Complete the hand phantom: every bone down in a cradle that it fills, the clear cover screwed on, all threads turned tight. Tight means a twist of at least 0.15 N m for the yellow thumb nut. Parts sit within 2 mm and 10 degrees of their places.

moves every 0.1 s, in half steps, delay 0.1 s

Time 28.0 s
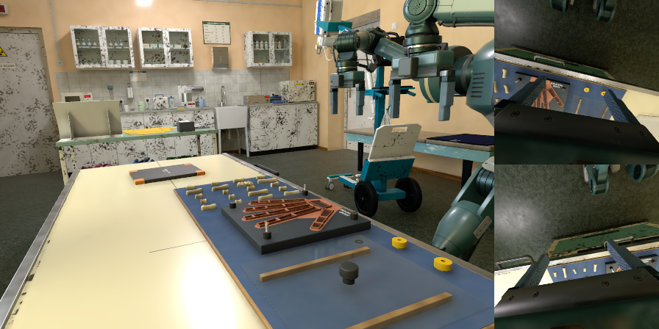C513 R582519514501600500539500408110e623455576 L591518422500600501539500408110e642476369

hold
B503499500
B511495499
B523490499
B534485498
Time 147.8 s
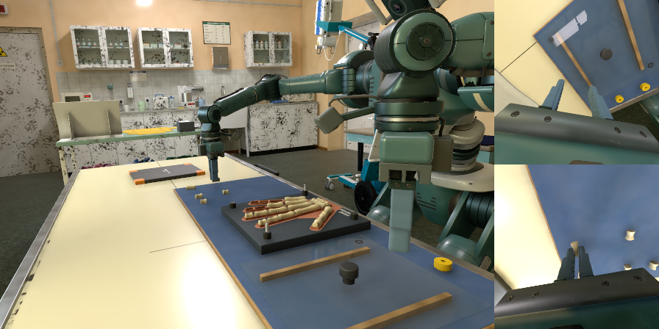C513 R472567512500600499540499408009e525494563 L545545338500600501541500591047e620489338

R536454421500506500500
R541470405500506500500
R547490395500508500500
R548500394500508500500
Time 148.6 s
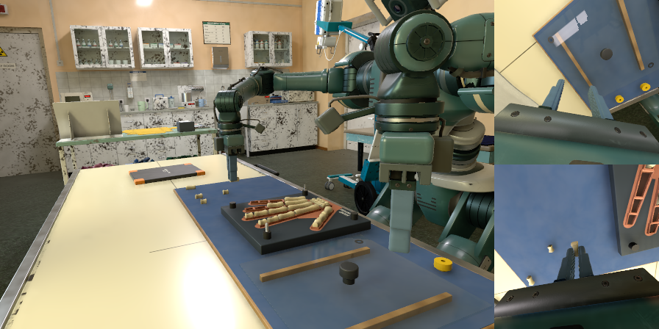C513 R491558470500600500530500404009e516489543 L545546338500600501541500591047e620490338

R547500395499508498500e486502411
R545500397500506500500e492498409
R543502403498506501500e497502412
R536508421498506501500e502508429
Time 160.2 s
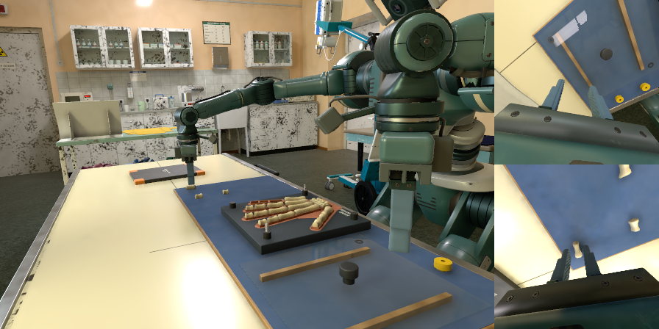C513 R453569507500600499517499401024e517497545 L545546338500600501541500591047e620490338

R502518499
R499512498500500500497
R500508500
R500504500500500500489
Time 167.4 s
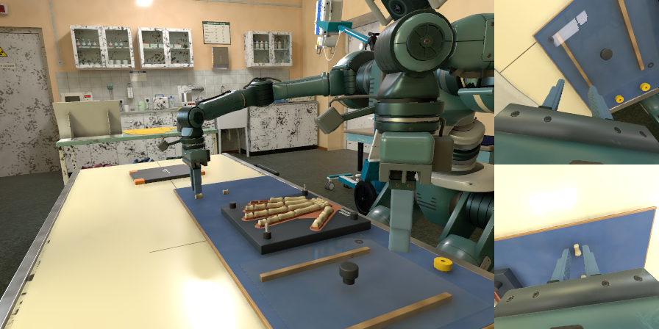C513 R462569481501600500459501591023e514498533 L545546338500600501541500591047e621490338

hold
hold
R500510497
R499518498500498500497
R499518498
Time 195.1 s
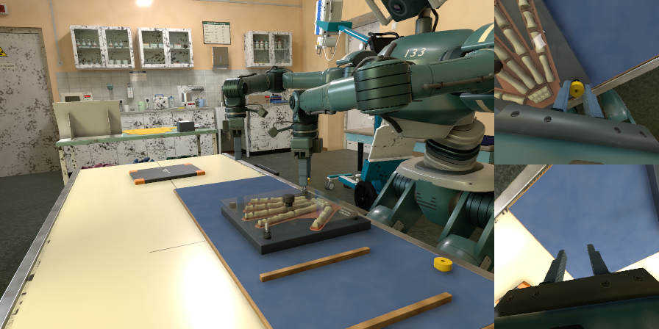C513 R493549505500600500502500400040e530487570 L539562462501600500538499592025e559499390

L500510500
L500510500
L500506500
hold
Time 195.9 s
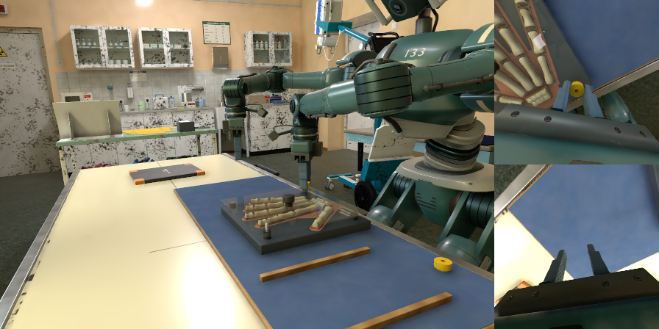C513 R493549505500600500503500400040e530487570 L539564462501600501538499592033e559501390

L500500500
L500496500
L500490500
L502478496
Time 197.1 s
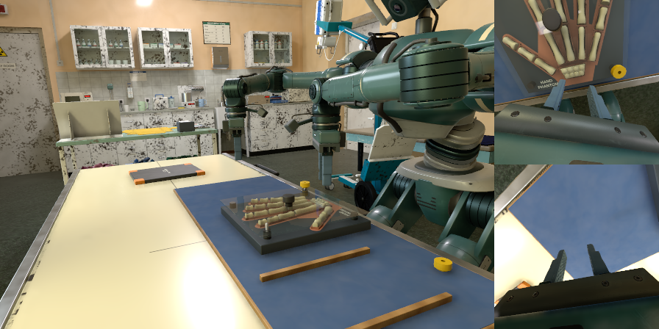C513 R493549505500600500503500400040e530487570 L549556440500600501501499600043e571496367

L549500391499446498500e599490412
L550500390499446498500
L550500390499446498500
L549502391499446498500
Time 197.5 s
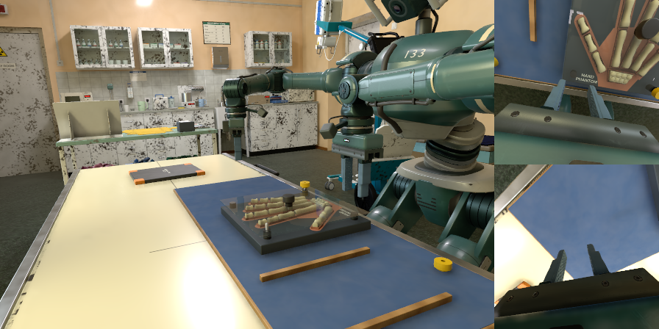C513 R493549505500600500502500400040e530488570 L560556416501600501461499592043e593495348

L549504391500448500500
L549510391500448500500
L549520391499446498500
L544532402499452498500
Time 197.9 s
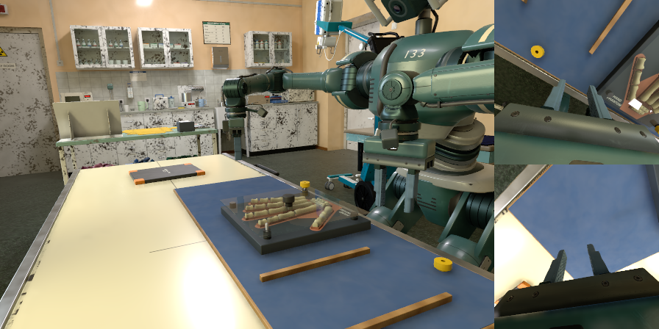C513 R493549505500600500503500400040e530488570 L571557392500600502427499569043e623495338

L537542415499460498500
L528544437497470500500
L519540461497480500500
L508530481500490500500
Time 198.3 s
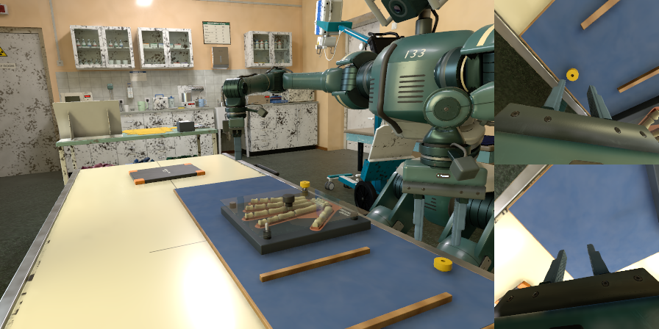C513 R493549505500600500502500400040e530488570 L579565373500600501410500543043e644496338

L502516493
L499506498
hold
hold
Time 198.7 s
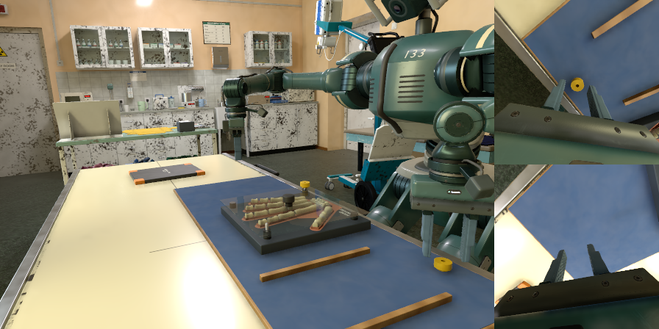C513 R493549505500600500502500400040e530488570 L580569371500600501408500539043e645497338

hold
R502500499500496500500 L500508503500500500497e494498499
R503500498500488500500 L498518504500500500494e489498498
R508500491500470500500 L498522501
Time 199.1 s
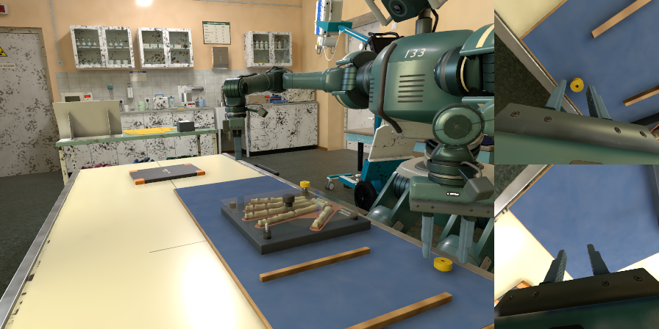C513 R493549505500600500505500400040e530487570 L580571371501600501408500539037e645496338

R518500484500450500500 L500520500500500500497
R525500476500428500500 L501516502
R530500470500410500500 L501510502500500500486
R533500468500402500500e490494487 L500506500
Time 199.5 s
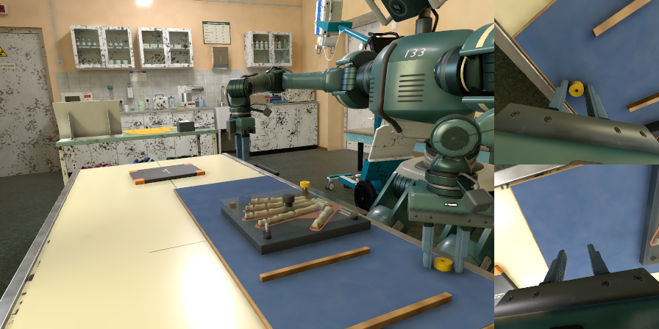C513 R498549501500600500547500412040e530488569 L580574372500600501408500539029e643497338

R533500468500400500500e490490487
R533500468500400500500 L500496500
R533500468500400500500 L500486500
R535500469500400500500 L496464501500498500500
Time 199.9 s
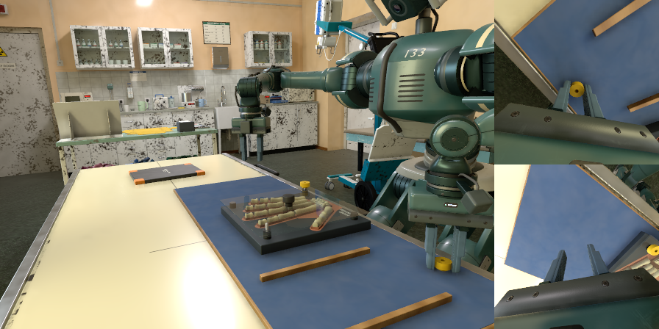C513 R505549493500600500595500469040e527487566 L580574371501600501408500539025e643497338

R535500469500398500500 L490442503500496500500
R533500468500398500500e486494478 L472432509500488500500
R533500468500400500500e485492474 L450434517500478500500
R533500468502400499500e484494472 L423452527500468500500
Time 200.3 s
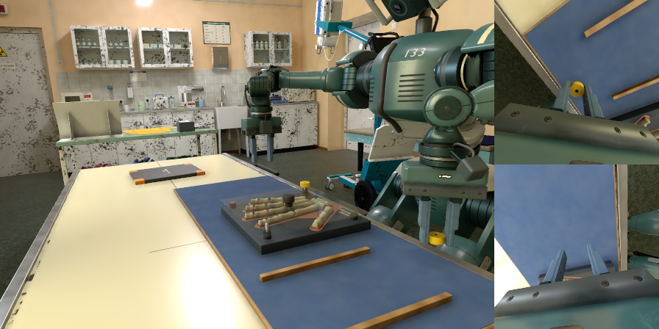C513 R513549487500600500590501544040e524487562 L575562373500600501405500532025e642495338

R533500468500400500500e485498469 L403472534500460500500
R533500468500400500500e485498474 L393488537500456500500
R535500469500398500500e486496471 L390496540500454500500
R535500469500398500500 L390502540500452500500
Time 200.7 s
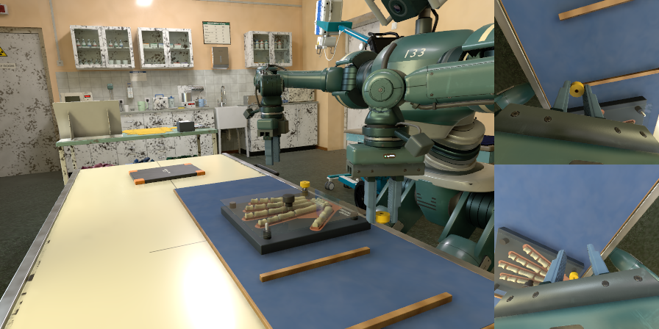C513 R520549480500600500534500594040e521486555 L554556380501600501400501502025e619495338

R533500468500400500500 L387502539500452503500e390496540
R533500468499400498500e486500468 L387502539500452503500e396498548
R533498468499398498500e487496462 L389500538498452501500
R533500468500398500500e486496458 L397502536500456500500
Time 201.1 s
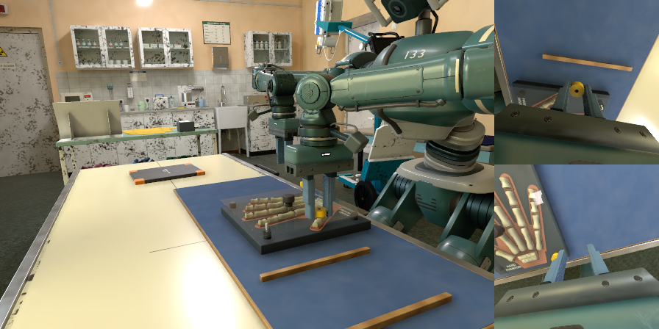C513 R528549473500600500459500591040e518486548 L529556389501600501406501466025e595495347

R535502469500400500500e489500461 L407502532501460502500
R533500471500402500500e490500460 L426502525500468503500
R531500472500406500500e491500462 L450502517500478503500
R525500474500420500500 L473504507
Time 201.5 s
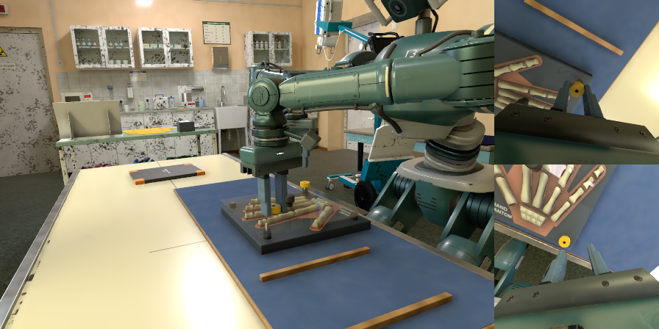C513 R535549466500600501407499538040e515485539 L511557396501600501419501442025e578496360

R520500480500438500500 L490512500500496500500
R513502488499462498500 L499516498
R506506495499482498500 L502518499
R502514499500492500500 L500514500
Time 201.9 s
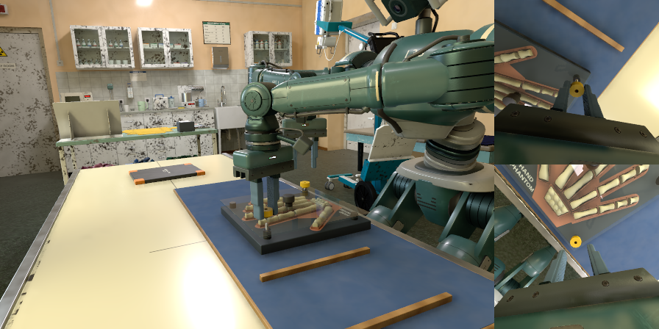C513 R539550462500600500400500499040e514486533 L509559396500600501421501439025e575497363

R499524498 L499508498
R499532498 L500504500
R500532500
R500522500
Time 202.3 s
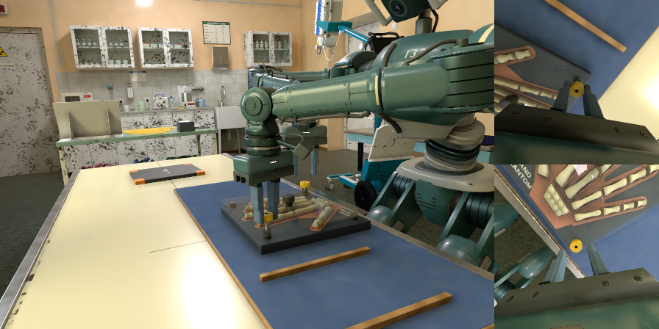C513 R539555462500600500400500496040e514489532 L509561396500600501421501439025e575498363

R500512500
hold
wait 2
R500502500 L500502500
R500506500 L500504500
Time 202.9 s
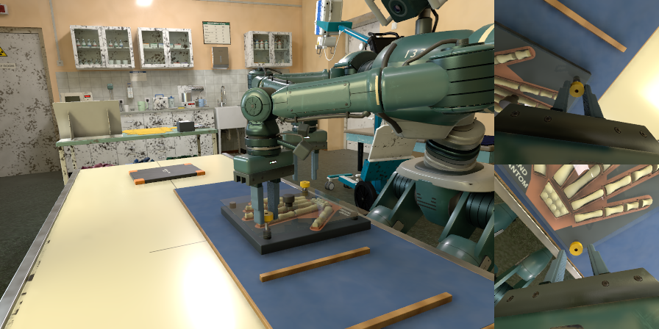C513 R539557462500600500400500496040e513490532 L509561396500600501421501439025e575498363

R500510500 L500506500
R500510500 L500506500
R500510500500500500497 L500508500
R500510500 L500508500
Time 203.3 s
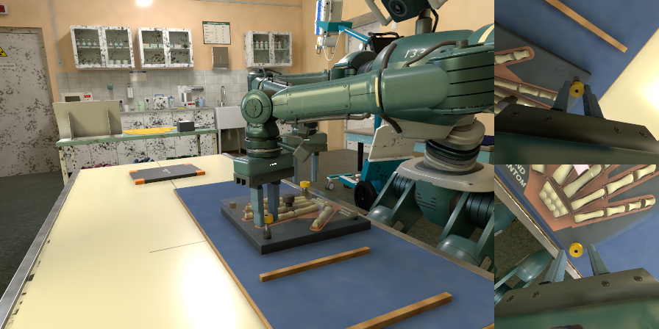C513 R539559462500600500400500497040e513491532 L509562396500600501421501439025e575499363

R500510500 L500508500
R500510500 L501510502
R500508500500500500496 L501510502
R500506500 L500506500
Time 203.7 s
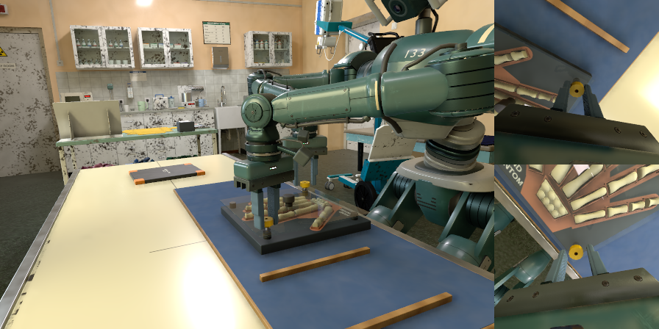C513 R539561462500600500400500497037e513493532 L509564396500600501421501439025e575500363

hold
hold
hold
R500500500500500500487
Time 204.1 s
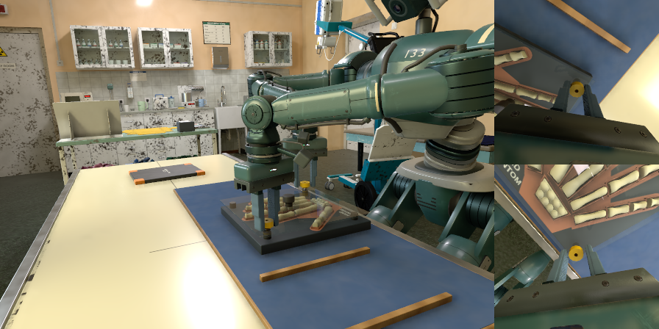C513 R539562462500600500400500497033e513493531 L509564396500600501421501439025e575500363

hold
hold
hold
R500502500500512500500 L500504500500512500500
R500502500500536500500 L500504500500536500500
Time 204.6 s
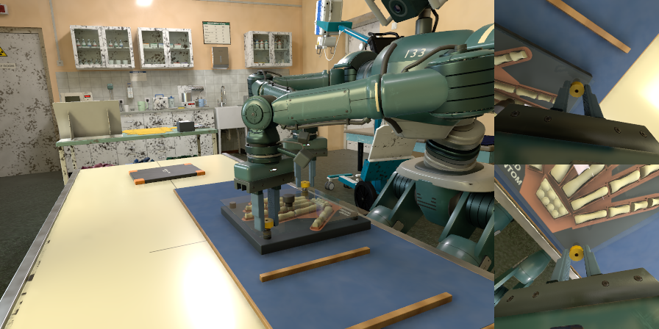C513 R539562462500600500400500497025e513493531 L509564396500600501421501439025e575500363

R500502500500564500500e500500500 L500504500500564500500
R500502500500592500500 L500504500500592500500
R500502500500608500500 L500504500500608500500
R500502500500612500500 L500504500501614502500
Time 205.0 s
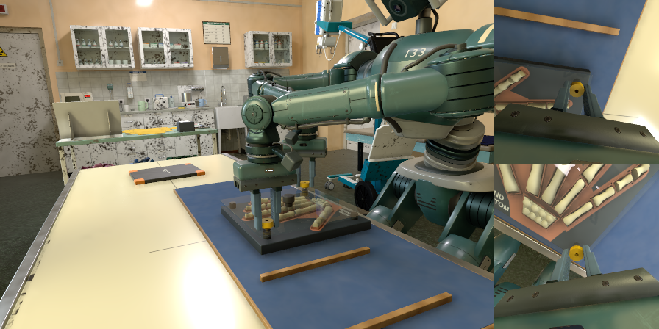C513 R539562462500600500414500551025e513494532 L509564396500600500400501490025e575500363

R500502500500612500500 L500504500501614502500
R500502500500612500500e501508502 L500504500500614500500
R500502500500612500500 L500504500500614500500
R499502498500612500500 L500502500500614500500
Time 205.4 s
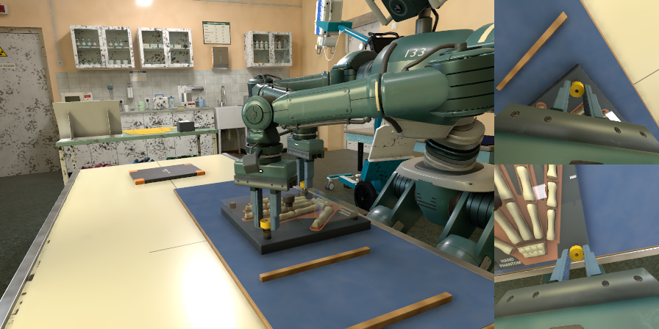C513 R539562462500600500481500598025e514497532 L509564396501600501428500569025e575499363

R499502498500614500500e500508500 L500502500500612500500
R500502500500614500500 L501502502500612500500
R498502501500612500500 L501502502500614500500
R498502501500612500500 L501502502500614500500
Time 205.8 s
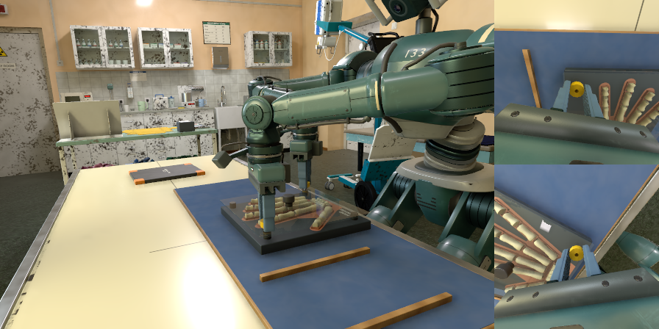C513 R539562462500600500562500579025e514499533 L509564396501600500504500600025e575499363

R498502501500614500500 L501502502500614500500
R498502501500614500500e501506502 L501502502500612500500
R498502501500612500500 L501502502500612500500
R498502501500612500500 L501502502500614500500
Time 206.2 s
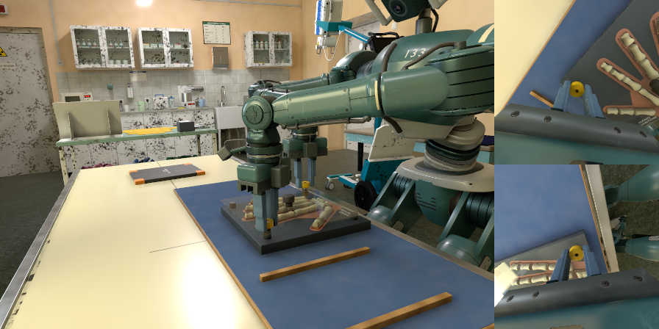C513 R539562462500600499600500505025e514501533 L509564396500600500578500563025e575499363

R498502501500612500500 L501502502500614500500
R498502501500612500500 L501502502500614500500
R498502501500614500500e501508502 L501502502500612500500
R498502501500614500500 L501502502500612500500
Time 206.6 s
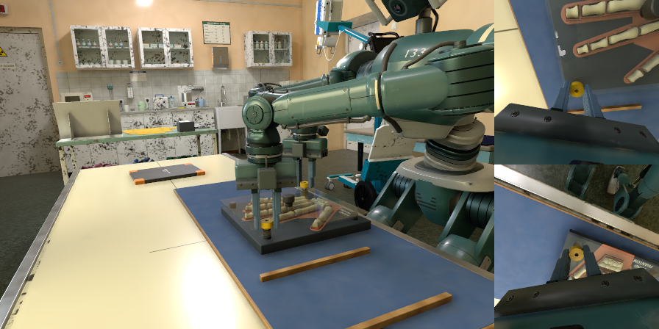C513 R539562462500600499577500436025e515504534 L509564396500600500600500493025e575499363

R498502501500612500500 L500502500500614500500
R498502501500612500500 L500502500500614500500
R498502501500614500500 L500502500500612500500
R498502501500614500500 L500502500500612500500e500492500
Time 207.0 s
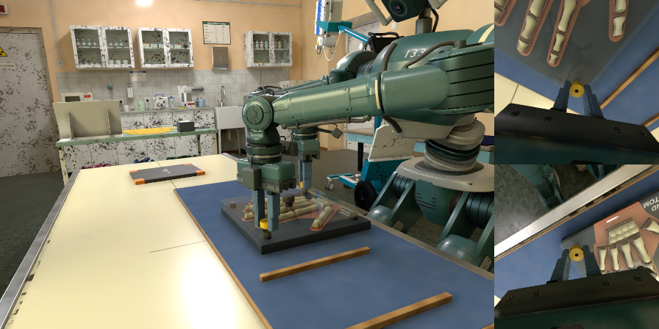C513 R539562462500600500502500400025e515507534 L509564396500600500560500420025e575498363

R498502501500600500500 L500502500500600500500
R498502501500576500500 L500502500500578500500
R498502501500548500500 L500502500500550500500
R498502501500522500500
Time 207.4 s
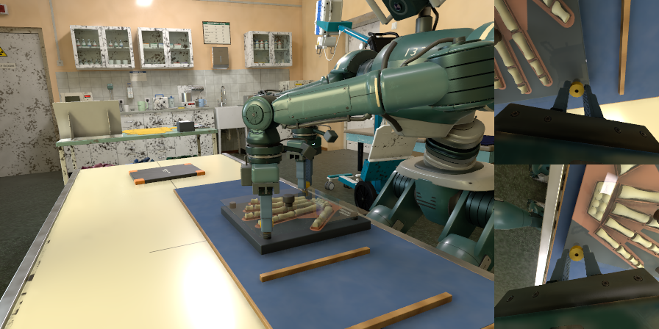C513 R539562462500600500435500424025e516510534 L509564396500600501491501400025e575497363

L500502500500504500500
hold
hold
R498502501500476500510 L500502500500476500510
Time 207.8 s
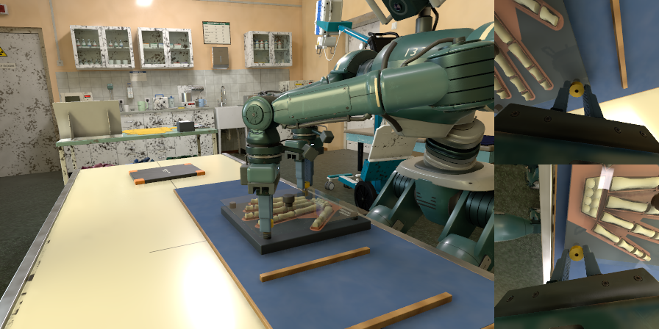C513 R539562462500600500428500431025e516511534 L509564396500600501481501402025e575497363

R498502501500448500509e496486498 L500502500500448500500
R500500500500418500500 L500502500500420500500
R500498497500398500500 L501502502500396500500
R500500500500390500500 L501502502500386500500
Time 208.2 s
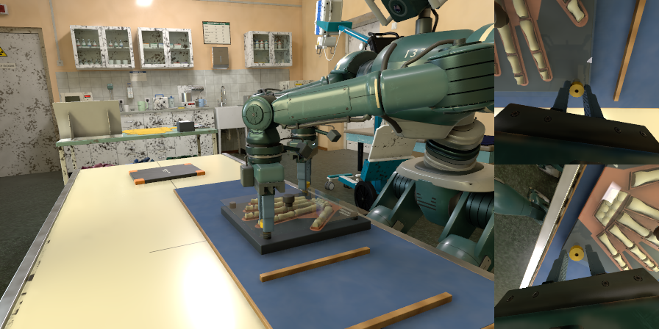C513 R539562462500600500466499406034e515508534 L509564396500600500526500403025e575498363

R500500500500388500500 L500500500500386500500
R500500500500386500500e496480498 L500498500500388500500
R500500500500386500500 L500498500500388500500e500496500
R500500500500388500500 L500498500500386500500
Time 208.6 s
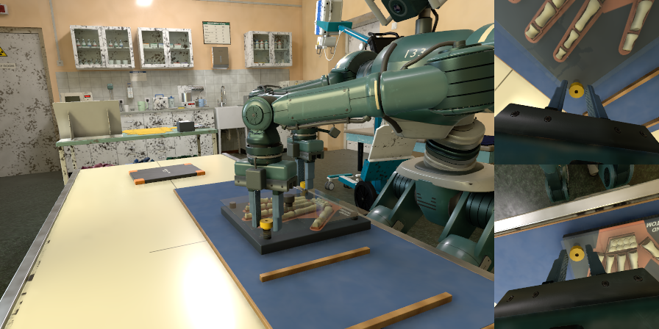C513 R539562462500600500548500413034e515505534 L509565396500600500590500457035e575499363

R500500500500388500500 L500498500500386500500
R499500498500386500500 L500500500500388500500
R502500499500388500500 L500500500500388500500
R502500499500388500500e498486497 L500500500500388500500
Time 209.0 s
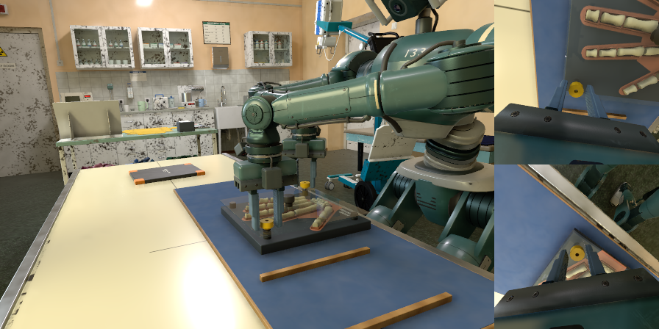C513 R539562462500600499599500489034e514502533 L509564396501600500587499549035e575499363

R500500500500388500500 L500500500500388500500
R500500500500388500500 L500500500500386500500
R500500500500386500500e498484497 L500500500500386500500
R500500500500386500500 L500500500500388500500e502496499
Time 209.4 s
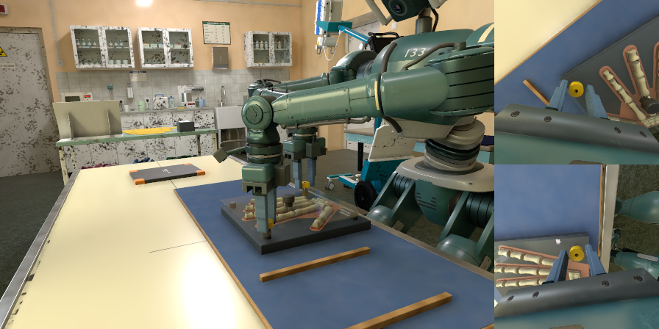C513 R539562462500600500573500568034e514499533 L509564396501600501520499598035e575499363

R500500500500388500500 L500500500500388500500
R500500500500388500500 L498498501500388500500
R498500501500388500500 L500500500500388500500
R500500500500388500500 L499500498500386500500
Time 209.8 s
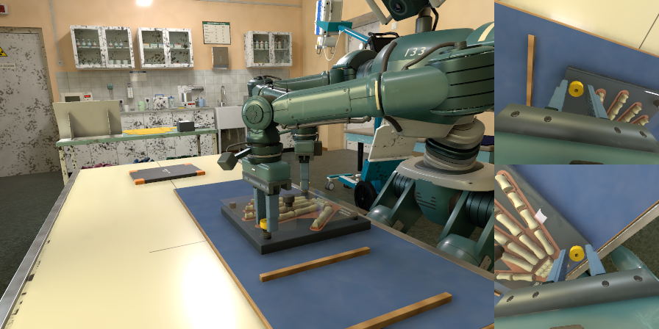C513 R539562462500600500507500600034e514497532 L509564396500600501448499586035e575499363

R500500500500388500500 L500500500500388500500
R500500500500386500500 L500500500500388500500
R500500500500388500500e497482500 L500498500500388500500
R500500500500388500500 L500498500500388500500e500496500
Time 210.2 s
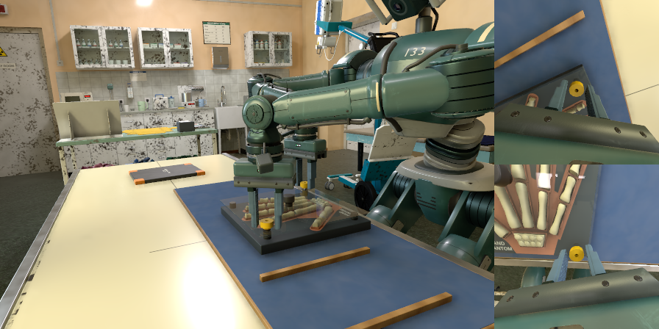C513 R539563462500600500423500563034e513494531 L509564396500600501400500507035e576500363

R500498500500392500500 L500498500500390500500
R500500500500410500500 L500500500500410500500
R500502500500440500487 L500504500502440499486
R500500500500490500500 L499500498500490500500
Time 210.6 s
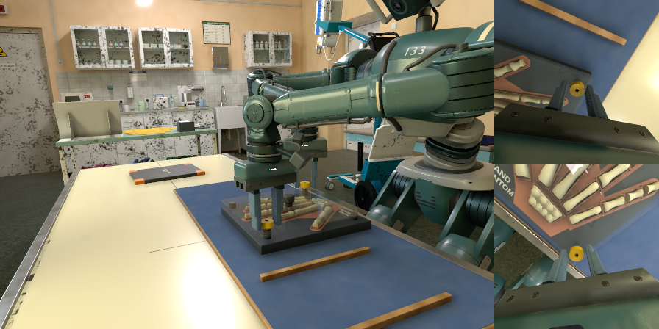C513 R539562462500600501400500506034e513492531 L509564396500600500415500447033e575500363

R501500502500538500500 L500500500500538500500
R498500501500576500500 L500500500500578500500
R500500500500602500500 L500500500500602500500
R500500500500612500495 L500500500500610500500
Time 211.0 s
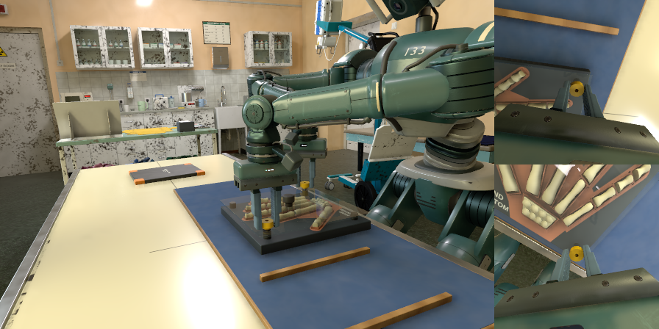C513 R539562462500600500414500550025e513494531 L509564396500600501400500491025e575500363

R500500500500612500500 L500500500500612500500
R500500500500612500500e499504506 L500500500500614500500
R500500500500614500500 L500500500500614500500e500494500
R500500500500614500500 L500500500500612500500
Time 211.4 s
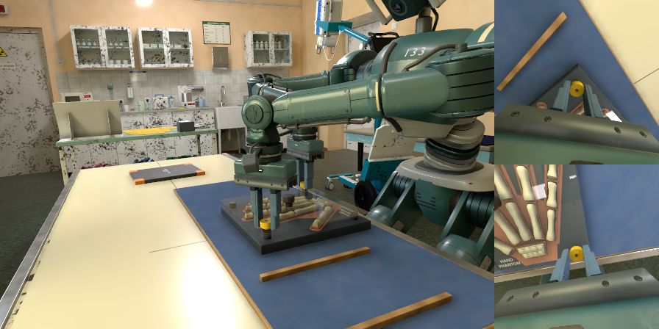C513 R539562462500600500471500596025e513495532 L509564396500600501421500561025e575500363

R500500500498612501500 L498500501500612500500
R500500500500612500500 L498500501500612500500
R500500500500614500500 L498500501501614502500
R500500500500614500500 L498500501501614502500
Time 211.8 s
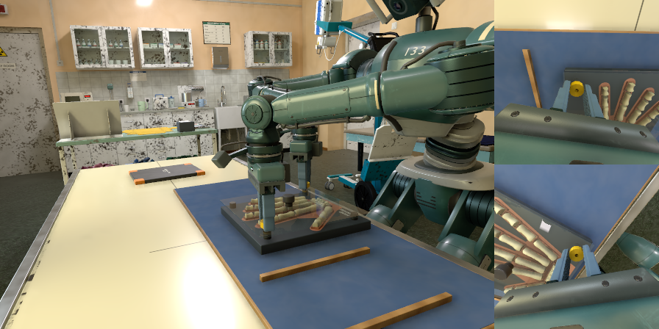C513 R539562462500600500553500585025e514498533 L509564396501600501493500600025e575499363

R500500500500612500500 L500500503500612500500
R499500498500612500500e500508500 L500500503500612500500
R499500498500612500500 L500500503501614502500
R499500498500614500500 L501500502501614502500
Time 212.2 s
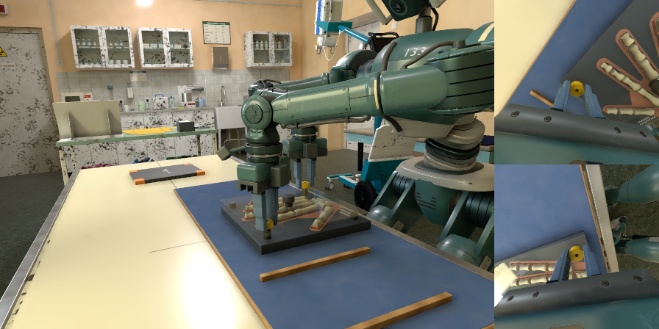C513 R539562462500600500599500516025e514501533 L509564396501600500571499571025e575499363

R499500498498614501500 L501500502500614500500
R499500498498612501500e501508502 L501500502500612500500
R497500500500612500500 L501500502500612500500
R497500500500614500500 L501500502500614500500
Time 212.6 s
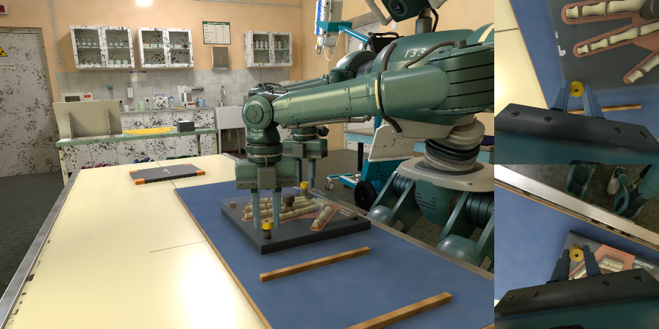C513 R539562462500600500577500436025e514503533 L509564396500600500600500493025e575499363

R497500500498614501500 L501500502500614500500
R497500500498612501500 L501500502500614500500e500494500
R497500500500612500500 L501500502500612500500
R498500501500614500500 L501500502499612498500
